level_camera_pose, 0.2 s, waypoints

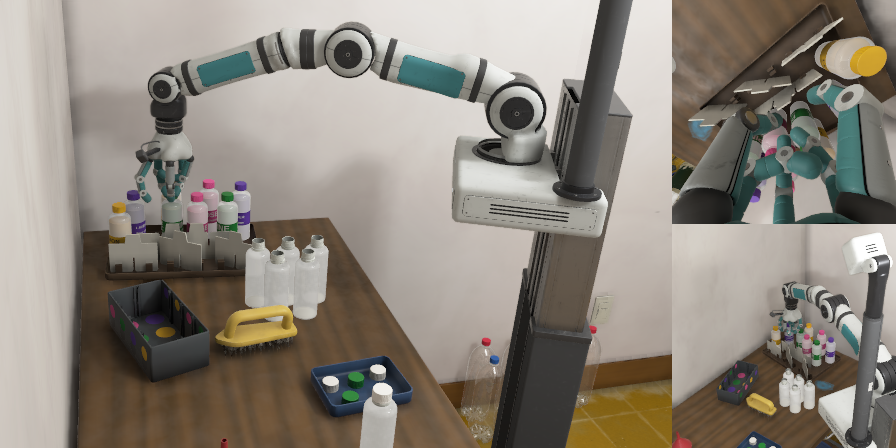R -336 678 1617, 0 100 0, -19 0 98, 16, tips 0 -16 147, 51 -16 147, 9 13 147, -9 13 147, 20 7 93. Base. Camera 854, 3 41 91, 100 -6 0
R416669654500600500481500598016t500500500i500500500m500500500r500500500l500500500 B500500500

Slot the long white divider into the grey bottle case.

R416676654500600501481499598016i499500500
